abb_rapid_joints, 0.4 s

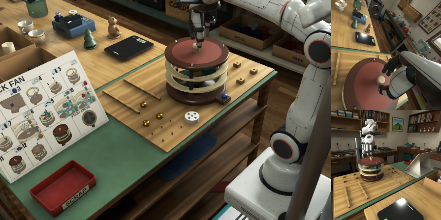R joints 4 -10 97 -44 75 18, 558 -97 252, 0 -1 -100, 78 -62 0, 45, tips 21 33 177, 34 99 178, 9 99 178, -14 57 94, -30 55 85. Torso joints 305. Base. Camera -240 860 883, 56 -54 -62, -71 -70 -3
MoveAbsJ [4.2,-10.5,97.2,-43.8,74.6,18.3], vmax, fine, tool0;
g_MoveTo 44.8;
Set_thumb [20.8,33.2,176.6];
Set_index [34.1,99.3,177.7];
Set_middle [9.2,99.4,177.9];
Set_ring [-13.8,57.0,93.7];
Set_little [-30.1,55.3,84.7];
Set_torso [304.8];
Set_base [0.0,0.0,0.0];

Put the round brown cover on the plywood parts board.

MoveAbsJ [4.0,-11.0,102.1,-43.1,69.6,22.2], vmax, fine, tool0;
g_MoveTo 44.7;
Set_thumb [20.9,33.2,176.6];
Set_middle [9.1,98.8,177.9];
Set_ring [-13.9,57.2,93.4];
Set_little [-29.7,55.2,84.8];
